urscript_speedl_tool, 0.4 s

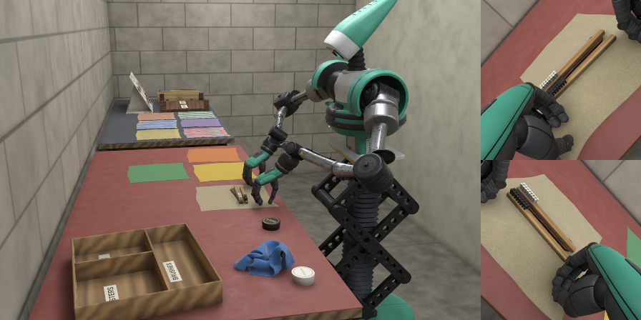R 60 628 1821, -2 100 -1, -91 -2 -41, 0, tips 15 43 122, 21 55 123, 4 56 123, -13 56 122, -28 58 109. L 92 626 1632, -1 100 0, 100 1 -9, 18, tips 15 -30 124, 21 -63 125, 4 -63 125, -12 -63 122, -28 -65 109. Base. Camera 641, 0 28 96, 100 0 0

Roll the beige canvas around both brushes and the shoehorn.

speedl(in_tool([0.000, 0.000, 0.000, 0.00, 0.00, 0.00]), a=5) # right
rq_move(221) # right
set_thumb([-0.002, -0.025, 0.007]) # right
set_index([0.000, 0.008, 0.002]) # right
set_middle([0.000, 0.008, 0.003]) # right
set_ring([0.000, 0.015, 0.000]) # right
set_little([0.000, 0.016, 0.000]) # right
speedl(in_tool([0.000, 0.000, 0.000, 0.00, 0.00, 0.00]), a=5) # left
rq_move(255) # left
set_thumb([0.004, -0.053, -0.019]) # left
set_index([-0.001, 0.031, -0.009]) # left
set_middle([0.000, 0.018, -0.007]) # left
set_ring([0.000, 0.009, 0.000]) # left
set_little([0.001, 0.010, 0.000]) # left
set_base([0.000, 0.000, 0.000])
